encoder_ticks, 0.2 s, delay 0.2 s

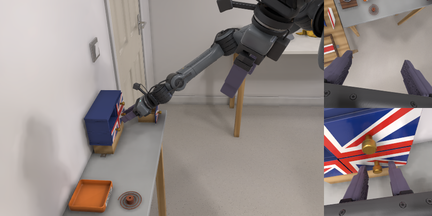R joints 32 57 -54 67 -2 -32 -92, 637 -597 92, 72 -41 -56, -49 -87 0, 40. L joints 135 24 -113 86 -64 41 -74, 550 67 545, 15 -34 -93, -83 -55 7, 94. Torso joints 760. Base. Camera 904 517 819, -32 -79 -52, -92 40 -5
2413,2693,1430,2813,2022,1689,997,40,3581,2322,768,3026,1324,2518,1208,94,760,0,0,2048

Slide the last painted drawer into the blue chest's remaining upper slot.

2299,2810,1424,2982,2084,1648,1057,40,3581,2321,768,3026,1324,2518,1208,94,760,0,0,2048
